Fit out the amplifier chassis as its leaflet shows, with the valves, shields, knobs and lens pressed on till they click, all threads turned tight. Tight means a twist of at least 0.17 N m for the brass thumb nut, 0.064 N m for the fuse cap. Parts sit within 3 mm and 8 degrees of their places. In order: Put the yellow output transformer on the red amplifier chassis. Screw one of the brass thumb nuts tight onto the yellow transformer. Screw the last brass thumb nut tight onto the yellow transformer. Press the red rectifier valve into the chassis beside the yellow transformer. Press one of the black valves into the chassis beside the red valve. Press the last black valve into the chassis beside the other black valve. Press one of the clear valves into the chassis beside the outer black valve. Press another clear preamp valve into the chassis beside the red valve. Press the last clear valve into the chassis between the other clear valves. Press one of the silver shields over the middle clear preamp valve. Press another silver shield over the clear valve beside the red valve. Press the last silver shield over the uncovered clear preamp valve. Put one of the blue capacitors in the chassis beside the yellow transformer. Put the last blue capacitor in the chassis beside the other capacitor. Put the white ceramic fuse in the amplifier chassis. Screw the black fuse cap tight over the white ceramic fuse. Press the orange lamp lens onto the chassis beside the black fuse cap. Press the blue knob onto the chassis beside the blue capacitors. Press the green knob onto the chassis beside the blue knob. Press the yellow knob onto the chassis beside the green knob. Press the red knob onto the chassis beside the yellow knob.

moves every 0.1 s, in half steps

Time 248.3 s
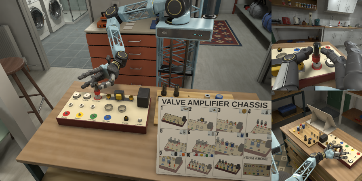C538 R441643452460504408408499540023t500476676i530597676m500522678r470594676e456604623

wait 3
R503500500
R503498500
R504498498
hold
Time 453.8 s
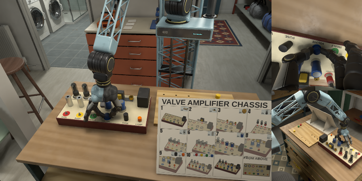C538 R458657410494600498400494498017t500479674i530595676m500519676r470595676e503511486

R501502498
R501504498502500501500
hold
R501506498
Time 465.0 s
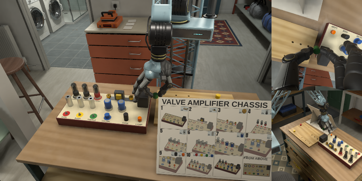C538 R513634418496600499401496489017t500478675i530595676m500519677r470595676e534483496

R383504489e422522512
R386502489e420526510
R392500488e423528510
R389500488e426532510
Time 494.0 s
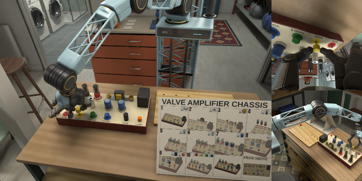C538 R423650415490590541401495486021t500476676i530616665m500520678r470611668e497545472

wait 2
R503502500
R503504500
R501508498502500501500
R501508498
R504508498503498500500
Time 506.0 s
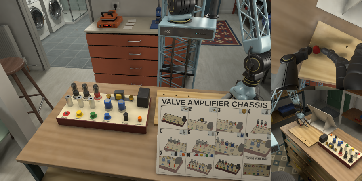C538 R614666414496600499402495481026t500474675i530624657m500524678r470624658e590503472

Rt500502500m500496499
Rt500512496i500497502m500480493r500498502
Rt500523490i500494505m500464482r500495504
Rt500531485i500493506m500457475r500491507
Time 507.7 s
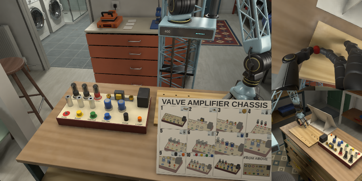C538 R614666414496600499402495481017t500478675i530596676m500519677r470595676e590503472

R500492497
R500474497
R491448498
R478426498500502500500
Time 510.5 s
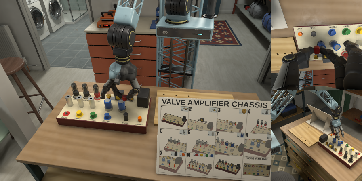C538 R478634417496600501404496526017t500478675i530595676m500519677r470595677e525489493

R386502501499510502500
R388502503500510500500
R388500500500512500500e420544508
R389502498499512502500e420546508
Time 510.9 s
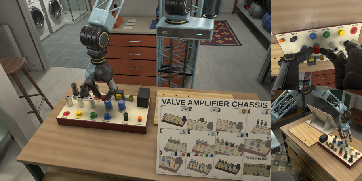C538 R453634417496600501406496534017t500478675i530595676m500519677r470595677e513495492

R389502501499510502500
R389500501499510502500
R389504501499512502500
R389508501500512503500
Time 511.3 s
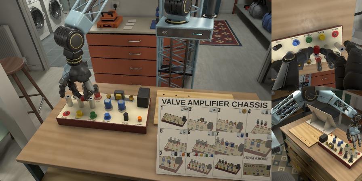C538 R429634418496600501409496542017t500478675i530595676m500519677r470595677e502505492

R392516501502510501500
R395530500500510500500
R410548500499508502500
R435564502499506502500
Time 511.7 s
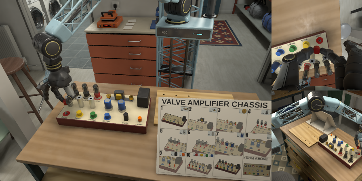C538 R408642419497600502412496547017t500478675i530595676m500519677r470595677e490520490

R466560498
R487546497
R498526499
R503516500
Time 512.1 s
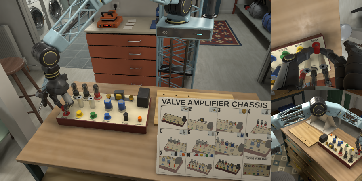C538 R404650419497600502412496548017t500478675i530595676m500519677r470595677e486529489

R503508500
R504506498
hold
hold
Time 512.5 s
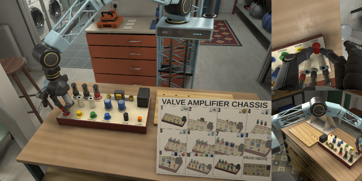C538 R404651418496600501413496548017t500478675i530595676m500519677r470595677e486530488

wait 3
R503500500
R504498501
R506498502
R504500501
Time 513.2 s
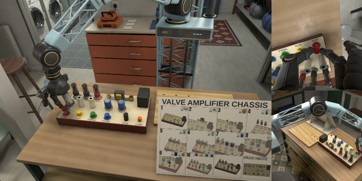C538 R405650419496600501412496548017t500478675i530595676m500519677r470595677e486529489

hold
hold
R503504500
R503508502
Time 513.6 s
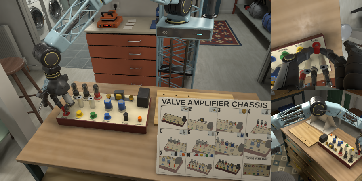C538 R405651419496600501412496548017t500478675i530595676m500519677r470595677e486529488

R503512502501500498500
R503514502
R503512500
R503510500
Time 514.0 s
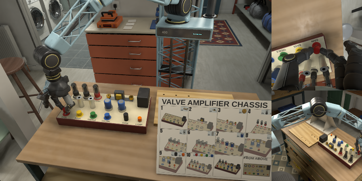C538 R405653419497600502412497548017t500478675i530595676m500519677r470595677e485531488

R503512500
R503514500
R503514500
R503514500
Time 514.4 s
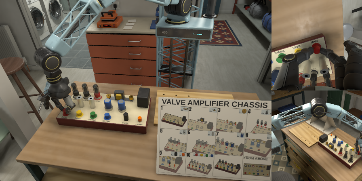C538 R405655419497600502412496548017t500479675i530595676m500519677r470595677e485532488

R504512501
R504512501
R504514501
R504518501
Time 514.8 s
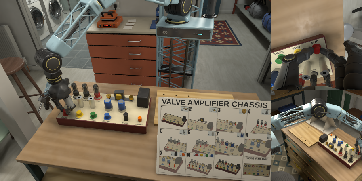C538 R405656419497600502412496548017t500479674i530595676m500519677r470595677e485533488

R504522501e474532510
R504526501
R504530501
R504534501
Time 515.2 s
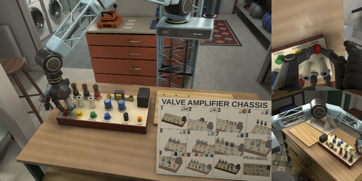C538 R405657419496600501413496548017t500480674i530595676m500520676r470595677e484533488

R504536501
R503540502
R503542502
R500504500
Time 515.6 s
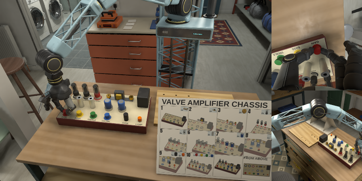C538 R405657419496600501412496548017t500480673i530595676m500520676r470595677e484534488

R502504501
R503508500500500500500
hold
hold
hold
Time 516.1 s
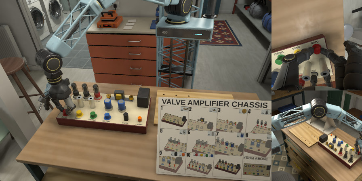C538 R405657419497600501413496548017t500480674i530595676m500520676r470595677e484533488

R503506502t500518493m500471488
R503502502t500503499m500494499
Rt500499500m500499500
R503502502m500500499
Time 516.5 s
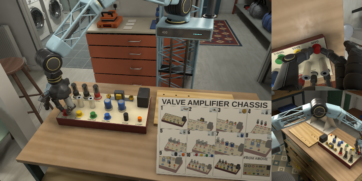C538 R405656419497600501413496548021t500477675i530595676m500522677r470595677e484532488

Rt500500499m500500499
R503496500m500500499
R503482500t500497500m500503500
R507464501t500491501i500513493m500509501r500513493
R522440502t500485501i500517491m500513501r500517491
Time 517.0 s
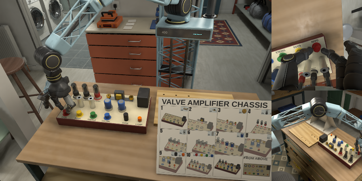C538 R405653419497600501412496548028t500474675i530598674m500526677r470598675e485530489

R539424503501502498500t500485501i500516490m500513501r500517490
R557412502t500488501i500515490m500510501r500515490
R567410505501500498500i500513491m500506500r500511491
R570410505i500509493m500503500r500510492
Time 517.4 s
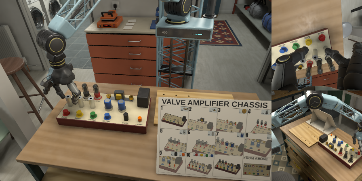C538 R415635420497600501413497549056t500459676i530620661m500539678r470618662e494513492

R570410505500500497500i500504496
R572412503
R570410505501500496500i500504496r500501499e521444537
R570410505i500503497
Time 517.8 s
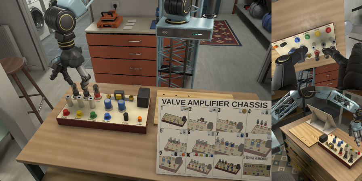C538 R430616421498600501413498549059t500458676i530621661m500540678r470624657e504497498

R569412504500500497500
R564420503
R556430504i500503497r500502498
R542450502502500497500
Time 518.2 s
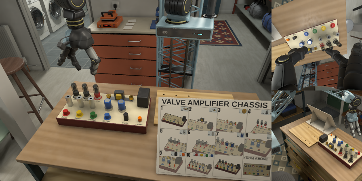C538 R443598422499600500413499549059t500458676i530619662m500540678r470623658e514485505

R527470501i500503497
R514488498i500503497
Ri500503497
Ri500503497
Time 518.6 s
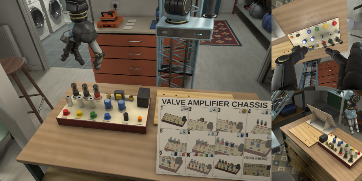C538 R446594423500600501413499549059t500458676i530617663m500540678r470623659e517482506

hold
hold
Ri500506495
Ri500506495
hold
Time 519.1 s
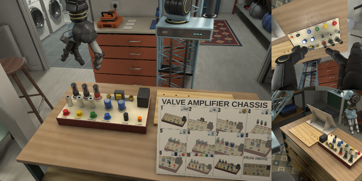C538 R446594423500600501413500549059t500458676i530618663m500540678r470623659e517483506

Ri500505496
Ri500505496
Ri500505496
Ri500504496
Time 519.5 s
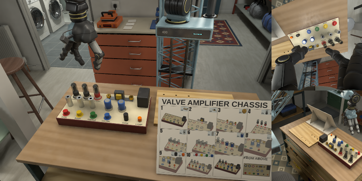C538 R446594423500600501413500549059t500458676i530623659m500540678r470623659e517483506

hold
Ri500503497
Ri500505496
hold
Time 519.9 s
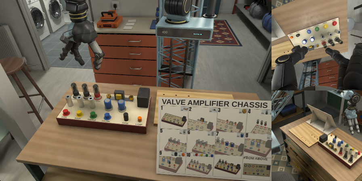C538 R446594423500600501413500549059t500458676i530624658m500540678r470623659e517483506

Ri500502498
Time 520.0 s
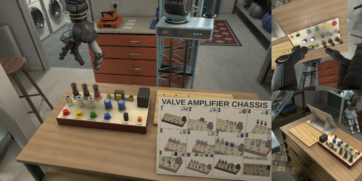C538 R446594423500600501413500549059t500458676i530625657m500540678r470623659e517483506

done
